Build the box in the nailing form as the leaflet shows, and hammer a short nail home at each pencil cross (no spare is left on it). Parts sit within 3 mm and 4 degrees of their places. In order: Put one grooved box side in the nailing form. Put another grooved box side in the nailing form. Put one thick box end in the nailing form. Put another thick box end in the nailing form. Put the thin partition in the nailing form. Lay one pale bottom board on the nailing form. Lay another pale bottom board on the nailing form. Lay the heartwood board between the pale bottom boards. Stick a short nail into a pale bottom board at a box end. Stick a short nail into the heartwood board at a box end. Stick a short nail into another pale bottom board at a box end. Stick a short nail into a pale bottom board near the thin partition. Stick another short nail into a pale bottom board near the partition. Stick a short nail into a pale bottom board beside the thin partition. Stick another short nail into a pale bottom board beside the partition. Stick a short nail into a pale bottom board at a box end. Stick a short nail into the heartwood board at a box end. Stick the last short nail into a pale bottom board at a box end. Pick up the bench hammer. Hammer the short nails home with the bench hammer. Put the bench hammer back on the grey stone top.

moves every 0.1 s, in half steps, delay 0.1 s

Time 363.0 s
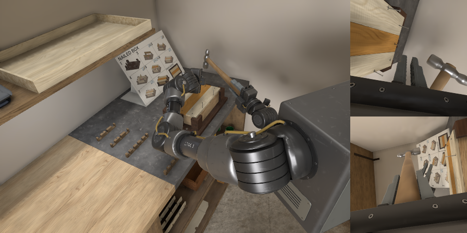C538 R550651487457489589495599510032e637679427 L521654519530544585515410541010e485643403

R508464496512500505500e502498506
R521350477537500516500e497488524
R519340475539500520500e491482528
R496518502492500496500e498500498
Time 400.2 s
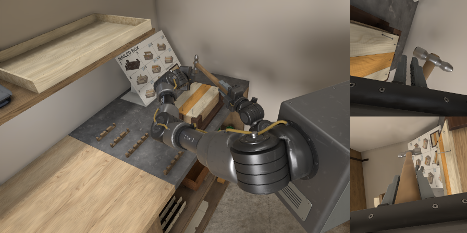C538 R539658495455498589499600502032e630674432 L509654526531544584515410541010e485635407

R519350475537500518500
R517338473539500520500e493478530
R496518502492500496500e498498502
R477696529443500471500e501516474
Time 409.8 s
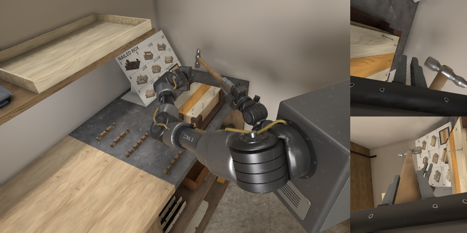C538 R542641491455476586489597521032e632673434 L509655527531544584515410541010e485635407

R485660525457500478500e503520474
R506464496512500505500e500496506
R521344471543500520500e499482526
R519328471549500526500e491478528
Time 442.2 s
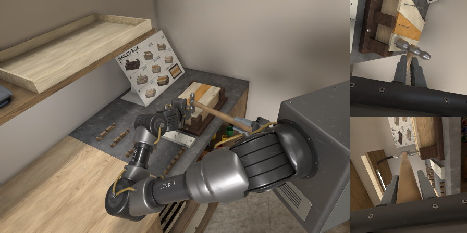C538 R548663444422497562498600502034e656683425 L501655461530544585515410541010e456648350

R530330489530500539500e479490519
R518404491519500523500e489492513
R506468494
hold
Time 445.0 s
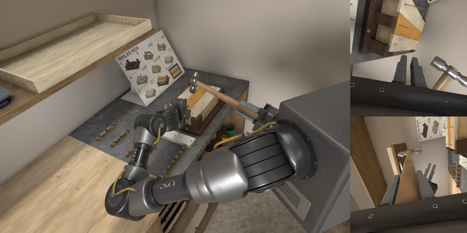C538 R549645443422481560485598511032e653681427 L501655462531544585515410541010e456648351

R510464500509502512500e502498502
R529350487523500529500e490494508
R529340487525500533500e483492513
R496520502496500494500e498500500
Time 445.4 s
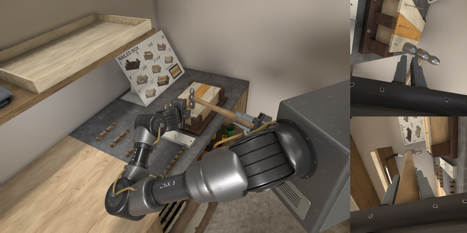C538 R549652444422487561490599508032e654681427 L500655462531544585515410541010e456648350

R465700518462500452500e508506492
R477656513470500463500e510506492
R510464500509500512500e502498502
R529350487525500531500e490494508
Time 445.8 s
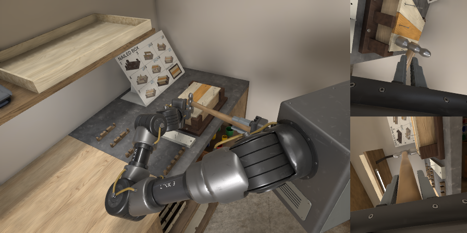C538 R546665445421497561498600501036e654682427 L501655462530544585515410541010e456648350

R529338487527500533500e485492513
R496518500494500492500e498500500
R465700516460500450500e508504492
R477658513470500463500e510504490
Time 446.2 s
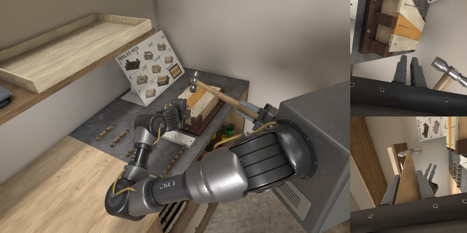C538 R550645443423481560485598512032e653681428 L501655462531544585515410541010e456648350

R510466500509502512500e502498502
R531350487523500529500e490496508
R535314484532500539500e481492515
R525368487525500531500e485492515
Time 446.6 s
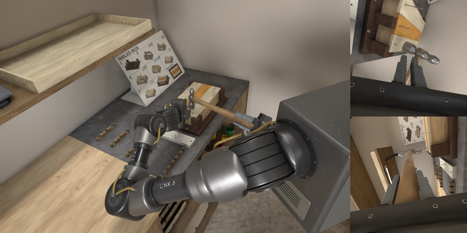C538 R549653444422486561489599509032e654681427 L500655462531544585515410541010e456648350

R512440493
hold
R500496500
hold
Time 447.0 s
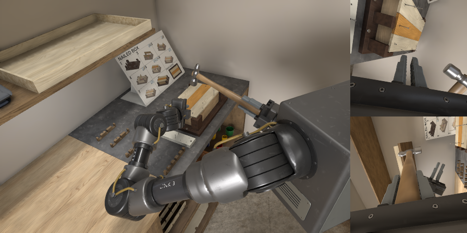C538 R552636442424472559478596517032e652680429 L500655462531544585515410541010e456648351

hold
R500496496
R484578503487500485500
R459724516458498448500e519508483
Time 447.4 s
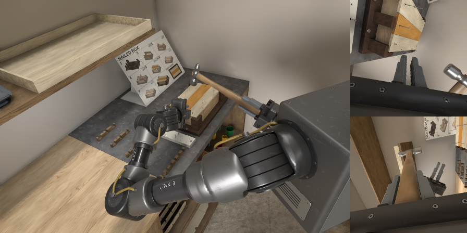C538 R552636442424472559478596518032e652680429 L501655462530544585515410541010e456648351

R463732520456500446500e520506489
R496560508492502490500e508500500
R524402491517502519500e496498504
R533320485530500535500e483494513
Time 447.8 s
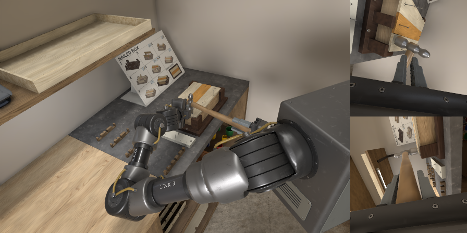C538 R546664444421495561495600503032e655682427 L501655461530544585515410541010e456648350

R514406491517500523500e492496506
R476626511479500473500e508502498
R469702517462500452500e512504491
R494560508489502486500e506502498
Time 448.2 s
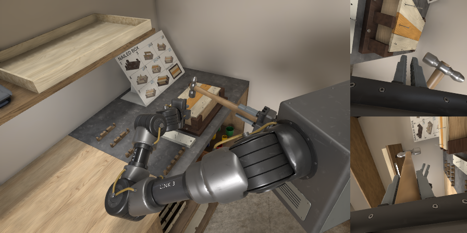C538 R548653443421489561491599506032e653681428 L501654461531544585515410541010e456648350

R522400491517500521500e496498504
R531318485530500537500e485492513
R514410493513500517500e490496508
R478626511473500467500e504502496
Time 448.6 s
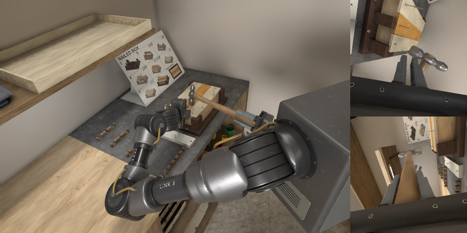C538 R549649443422482560486598511032e654681428 L500655462531544585515410541010e456648350

R469704517462500452500e512506491
R496558506491502488500e508502498
R522400493517500519500e496498504
R531320485530500535500e485492513
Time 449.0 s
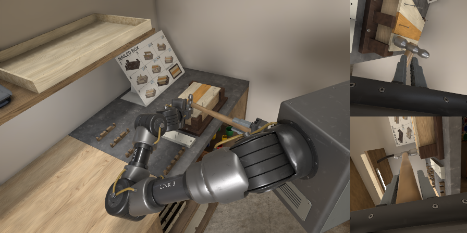C538 R547664444421495561496600503033e655681427 L501655462530544585515410541010e456648350

R514412493513500517500e490496508
R476632509473500467500e504502496
R469704517462500452500e512506491
R494560508491502488500e508502498
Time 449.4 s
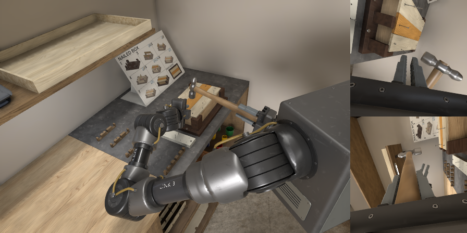C538 R548654443421490561492600506032e653681428 L501655461530544585515410541010e456648350

R524400493519500521500e500498504
R533320485530500539500e486492511
R514414493515500517500e490496506
R476628509475500467500e502502496
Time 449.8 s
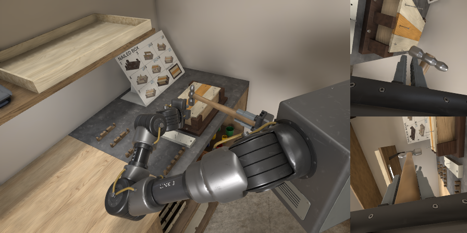C538 R549649443422483560486599511032e654681428 L500655462531544585515410541010e456648350

R469702517462500450500e510506492
R496558508489502488500e506502496
R524400491517500521500e498498504
R533320485530500537500e484492511
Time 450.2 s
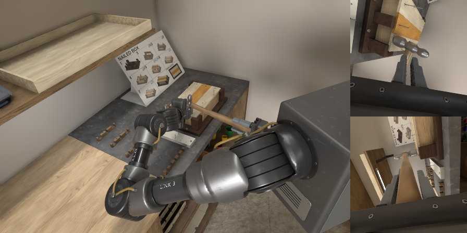C538 R546664444421496561497600503033e655681428 L501655462530544585515410541010e456648350

R514410493513500517500e490494506
R476630511475500467500e504502494
R469702517462500452500e512506491
R496558506492502490500e508502498
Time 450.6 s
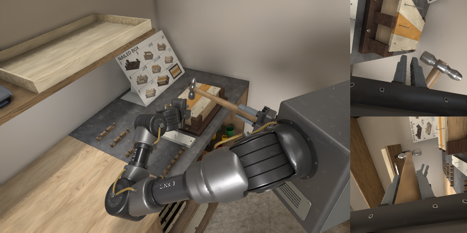C538 R548654443421491561493600506032e653681428 L501655461530544585515410541010e456648350

R524400491519500523500e498496504
R533320485530500537500e487492513
R529330485530500539500e483490517
R518402489519500525500
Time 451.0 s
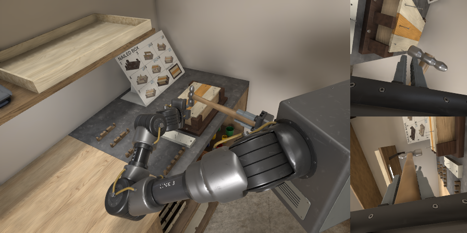C538 R550649443422483560486598511032e654680429 L500655462531544585515410541010e456648350

R506470496
hold
hold
R502494500504504506500
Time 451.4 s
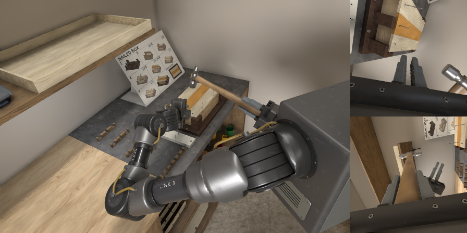C538 R552637442424472559478596517032e652680430 L500655462531544585515410541010e456648350

R496514504498508500500e497520466
R475620513477508473500
R453742520453502444500
R469698513464500456500
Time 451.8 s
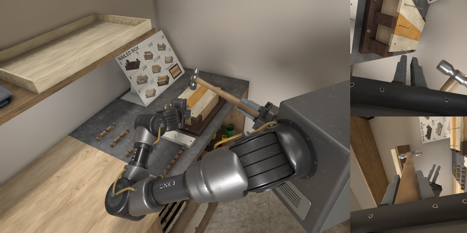C538 R550644443425480563484598512032e651683424 L501655462530544585515410541010e456648350

R504512502502500502500e508500502
R530382491519500521500e494496510
R535318486530500535500e483490519
R510432496509500514500e490496506
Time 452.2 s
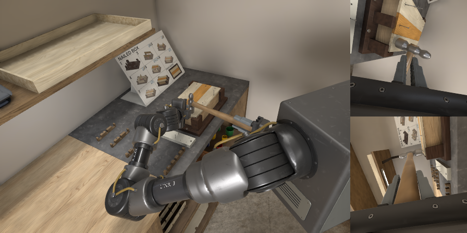C538 R548658444424490564492600506032e654684423 L501655462530544585515410541010e456648350

R470650509468500463500e502504490
R467698513462500452500e507508486
R498540504494502490500e504502496
R526388491521500523500e496496508
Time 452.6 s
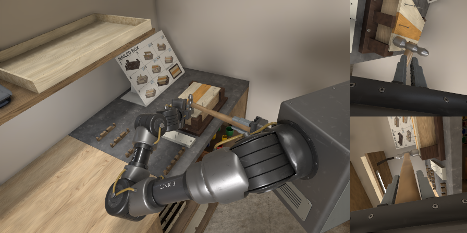C538 R546665444423498564498600501035e653684422 L501655461530544585515410541010e456648350

R535318486530500537500e485490519
R510434496509500512500e490496508
R470650509468500461500e502504490
R465700514462500452500e509508484
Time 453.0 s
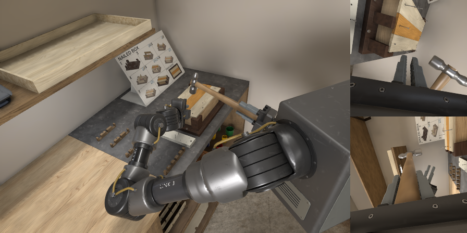C538 R550644443425478563483598513032e652683424 L500655462531544585515410541010e456648351

R496544502492500490500e506502496
R526388491519500523500e498496510
R535320486530500537500e485490519
R512434495511500514500e492496506
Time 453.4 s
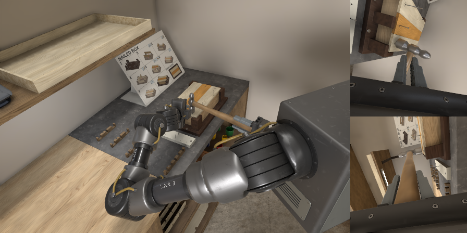C538 R548658444424490564492600506032e653684423 L500655462530544585515410541010e456648350

R470652509470498461500e504504490
R465700514462500452500e509508486
R496536504494502492500e504502496
R528386489519500523500e498496506
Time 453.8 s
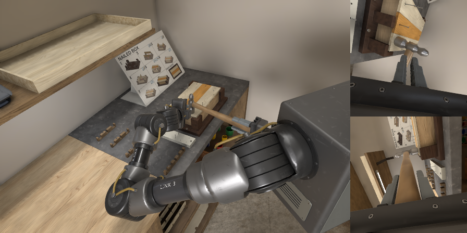C538 R545666444423498564498600501035e652684422 L501655461530544585515410541010e456648350

R537318486530500537500e487492517
R512432495511500514500e492496508
R470650509470500463500e502504492
R465698514462500452500
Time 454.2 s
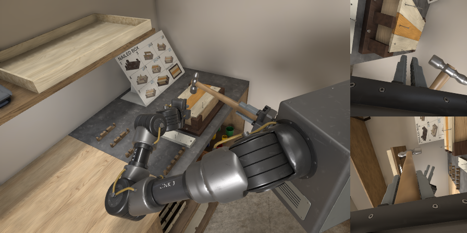C538 R550644443425478563483598513032e651683424 L501655462531544585515410541010e456648350

R496538504494500492500
R526386491519500523500e498496508
R535320486530500537500e485492517
R512430493511500514500e490496508
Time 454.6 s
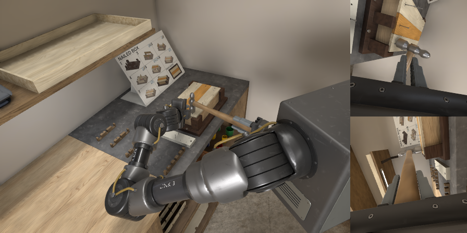C538 R547658444424491564493600506032e653684423 L500655462530544585515410541010e456648350

R472646509470500463500e504504492
R467698513462500452500
R496540504494500490500
R524388491519500523500e498496508
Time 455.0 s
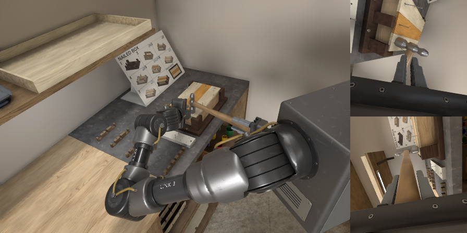C538 R545665444424498565498600501034e652684422 L501655461530544585515410541010e456648350

R535316486530500539500e485492519
R531334487530500539500e483490521
R520410489e491494514
R506472496506500508500
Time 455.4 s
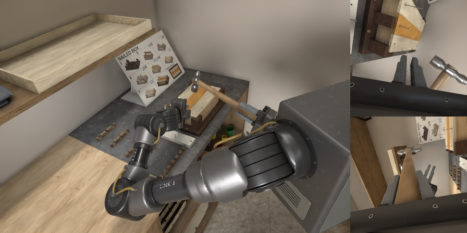C538 R550641442426474562479596516032e651683425 L500655462531544585515410541010e456648350

hold
hold
R498496496508492504500
R494522496504486496500
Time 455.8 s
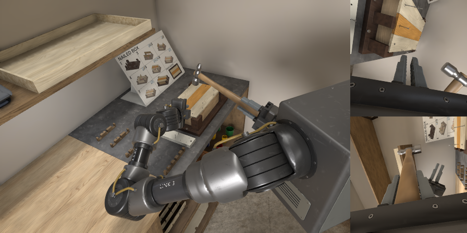C538 R551638442427472562478596517032e650683425 L500655462531544585515410541010e456648350

R473648513476488463500e539490520
R461756526453496438500e526500501
R479664515470502461500e510506490
R508460494511504514500e496504492
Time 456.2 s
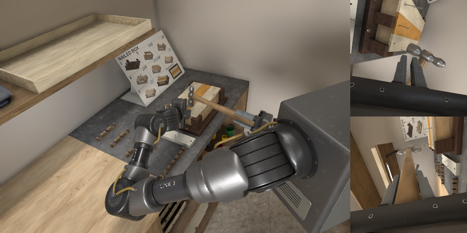C538 R546662443419499558499600501032e655681429 L501655462530544585515410541010e456648350

R525344481525504531500e480502495
R523338481525504533500e474500499
R494516500494502492500e492504494
R469696519460500452500e508504494
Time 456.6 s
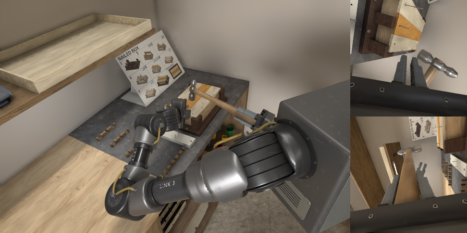C538 R549646442422479559484598514032e653681428 L500655462531544585515410541010e456648350

R481656517470500463500e514504495
R510460500509502512500e502498502
R529348483523500529500e488496505
R527338483525500533500e482494511
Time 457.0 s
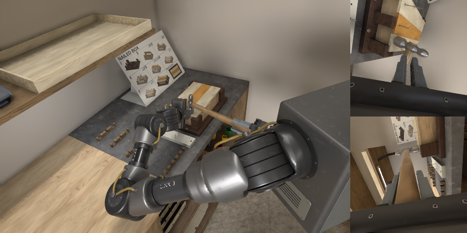C538 R546663443420493560495600505032e655682427 L501655462530544585515410541010e456648350

R498518502494500492500e500500502
R471698521460500452500e510504496
R481656519470502463500e512504493
R508462500509502512500e500498502
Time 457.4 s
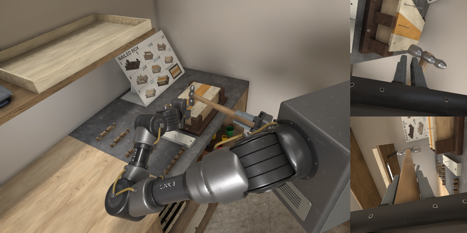C538 R546662443420498560498600502032e654681427 L501655461530544585515410541010e456648350

R527348485525500529500e490496506
R527338483527500533500e484494509
R498518502496500492500
R471698521460500452500e510502496
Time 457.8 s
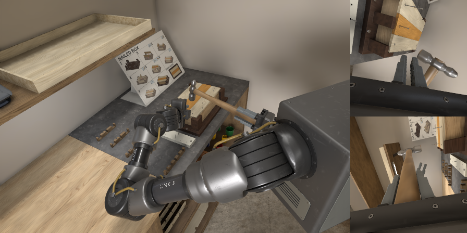C538 R549646442422479559484598514032e653681428 L500655462531544585515410541010e456648350

R481658517468500463500e512504495
R508464500509500512500e500498506
R527350485525500529500e488496507
R531312481532502539500e479492513
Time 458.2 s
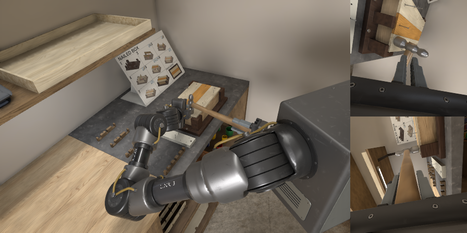C538 R546663443420493560495600504032e655681428 L501655462530544585515410541010e456648350

R523366485525500531500
R512442491
R502490500504500504500
hold
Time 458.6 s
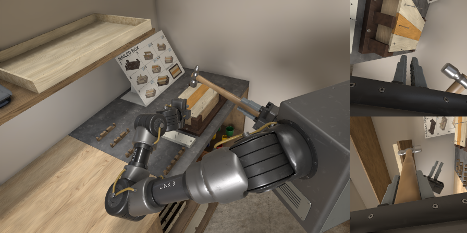C538 R551638441423472558479596518032e652680429 L500655462530544585515410541010e456648350

R500496498
R490496498 L488494507
R474494505502504504500 L467488519
R449490514500510502500 L447492532
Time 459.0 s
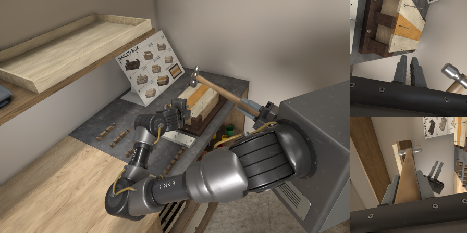C538 R550638441423472558479596518032e652680429 L500655462531544585515410541010e456648351

R423488519498514500500 L438504537
R419484518498514502500e406502462 L449510530
R431486513500512502500e424502461
R458490508e455500472
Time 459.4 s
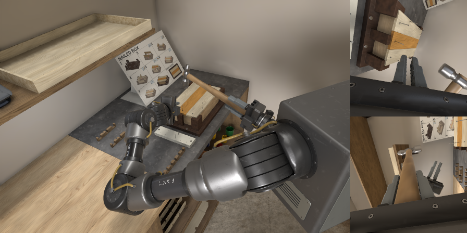C538 R537636444428476565482597516032e636681424 L489655468531544584515410541010e455646353

R484494503e482498491
R498494500e498498502 L502498500
R502496500504502504500e502500502
hold
